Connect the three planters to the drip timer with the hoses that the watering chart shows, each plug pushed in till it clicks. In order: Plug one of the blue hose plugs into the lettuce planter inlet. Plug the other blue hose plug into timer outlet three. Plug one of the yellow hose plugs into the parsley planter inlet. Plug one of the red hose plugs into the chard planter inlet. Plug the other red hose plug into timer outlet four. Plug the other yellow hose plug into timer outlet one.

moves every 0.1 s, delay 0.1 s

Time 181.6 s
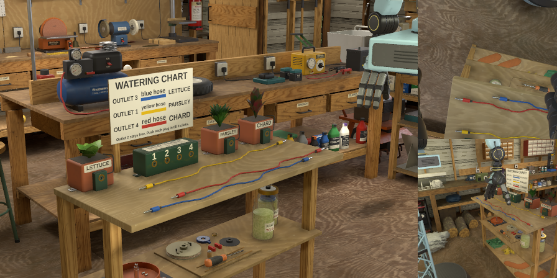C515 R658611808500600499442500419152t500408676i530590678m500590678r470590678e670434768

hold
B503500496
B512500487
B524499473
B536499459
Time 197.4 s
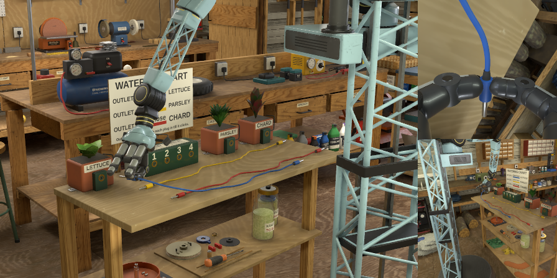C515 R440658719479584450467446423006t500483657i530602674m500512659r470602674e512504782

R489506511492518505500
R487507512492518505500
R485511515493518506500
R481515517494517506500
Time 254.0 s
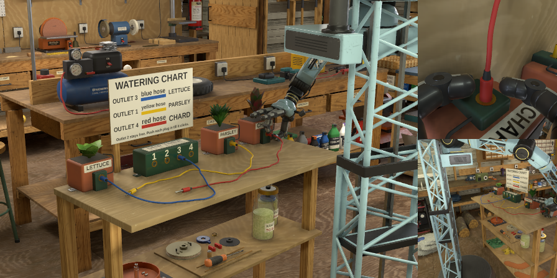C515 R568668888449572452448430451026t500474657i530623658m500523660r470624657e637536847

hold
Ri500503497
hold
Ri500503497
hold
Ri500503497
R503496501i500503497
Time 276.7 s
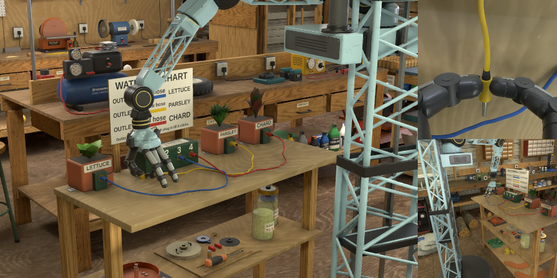C515 R449665750506600495581493442006t500483657i530605672m500512659r470601674e513508784

R510485509497520497500
R509491507497519496500i500496502r500498501
R508493506497519497500i500496502r500498501
R508495506497519497500
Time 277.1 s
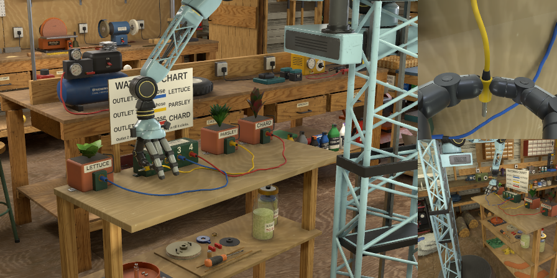C515 R453660753508599490562487422006t500483657i530598675m500512659r470598675e516503789

R508496506497520498500
R508497505497520498500
R507497506497519498500
R507498506496519499500
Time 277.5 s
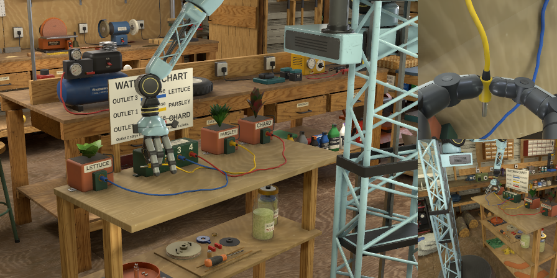C515 R456659755507599484538483409006t500483657i530596676m500512659r470598675e519501793

R507499506496519499500
R508499505496520499500
R507499505497520499500
R507500505497519500500
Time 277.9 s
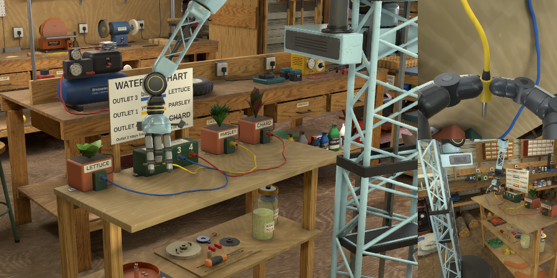C515 R459659757503598478511478403006t500483657i530596676m500512659r470598675e522499797

R507501505496519500500
R508501506496519500500
R508501506496519500500
R508500505496519501500
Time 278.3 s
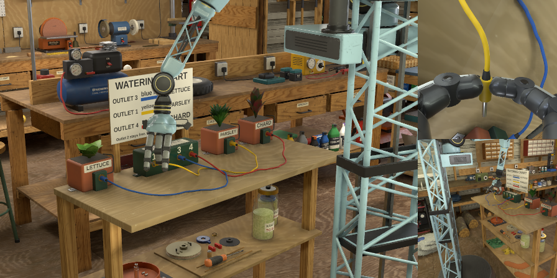C515 R461659759496596474484473405006t500483657i530596676m500512659r470598675e525497801

R509501505497520501500
R509501506497520501500
R509502505497519501500
R510504506496519502500
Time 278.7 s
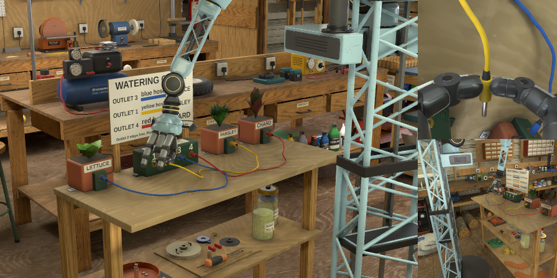C515 R465660761487595472459469414006t500483657i530596676m500512659r470598675e528494803

R510505507497519502500
R512508509497519502500
R511511510497518502500
R506514515498516502500
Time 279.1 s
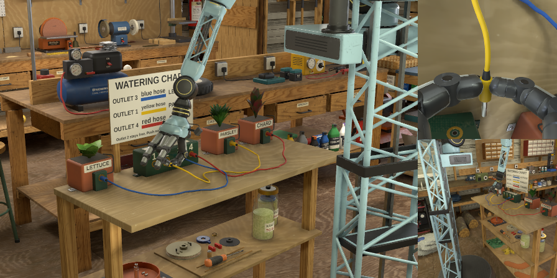C515 R469663765477593473439464429006t500483657i530596676m500512659r470598675e530494806

R496513520499511501500
R489511520499506501500
R488508516
R491504511
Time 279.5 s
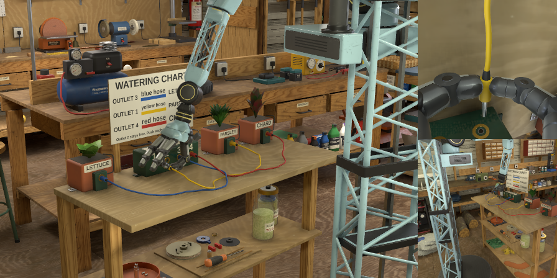C515 R466668772473593474432462437006t500483657i530596676m500512659r470598675e532500810

hold
R499500501
hold
hold
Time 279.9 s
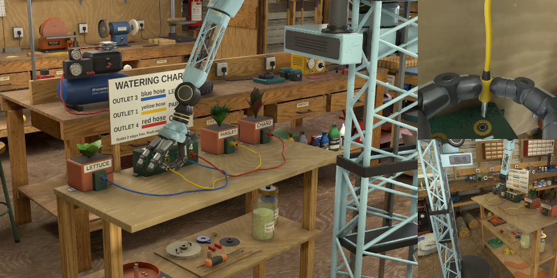C515 R464668773473593474432462437006t500483657i530596676m500512659r470598675e533501810

hold
R500500500
R499500502
R497500504
R496499505
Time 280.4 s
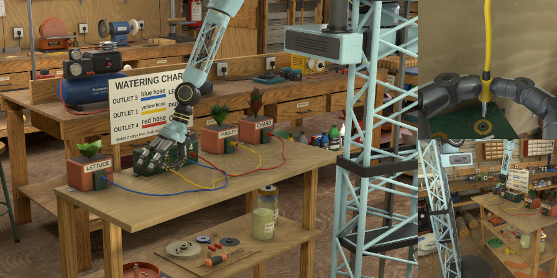C515 R464668774473593474432462437006t500483657i530596676m500512659r470598675e533501811

R496499505
R497499505
R497500505
R496500504
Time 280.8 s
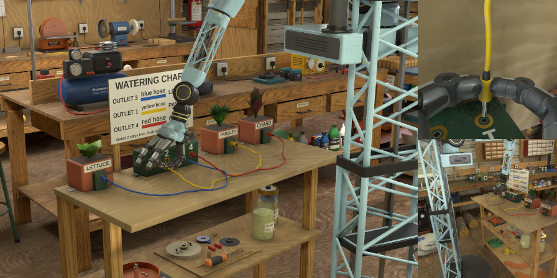C515 R462668776473593474432462437006t500483657i530596676m500512659r470598675e534502812

R495500504
R496499504
R497500504
R498500503
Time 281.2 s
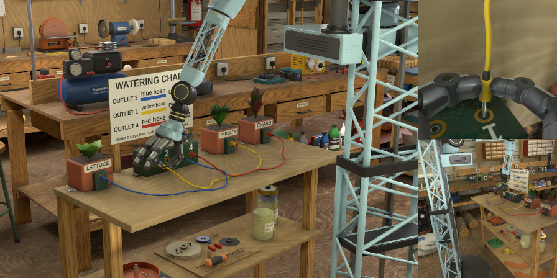C515 R461668777473593474432462437006t500483657i530596676m500512659r470598675e534503812

hold
hold
hold
R498499503
R495499506
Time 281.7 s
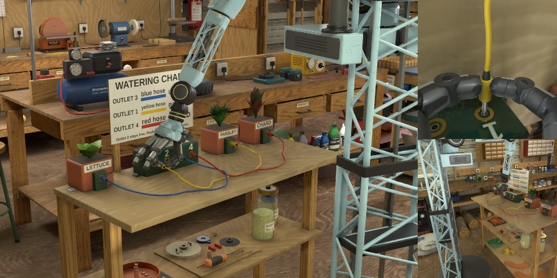C515 R460668778473593474432462437006t500483657i530596676m500512659r470598675e535503813

R494499507
R494500507
R493499508
R492499509
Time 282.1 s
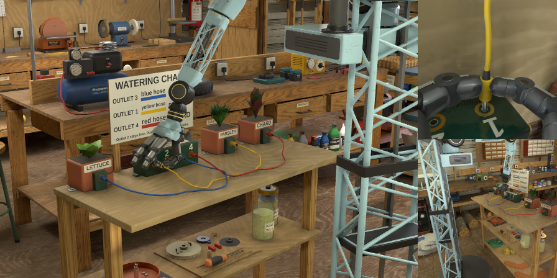C515 R458668780473593474432462437006t500483657i530596676m500512659r470598675e535505813

R494499507
R493499508
R491499510
R490499511
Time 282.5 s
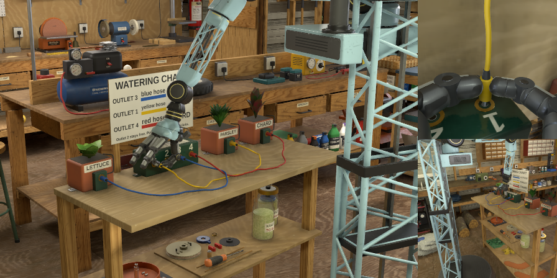C515 R457668781473593474432462437006t500483657i530596676m500512659r470598675e535506814

R492499510
hold
hold
R499500501
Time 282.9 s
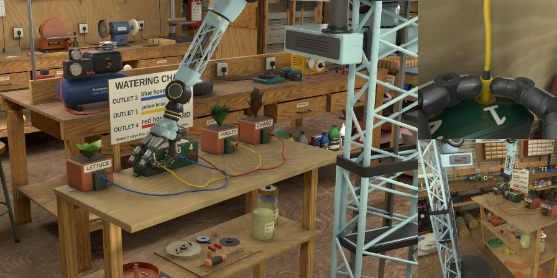C515 R456668783473593474432462437006t500483657i530596676m500512659r470598675e536507814

R502500499
R502500498
hold
R502500499
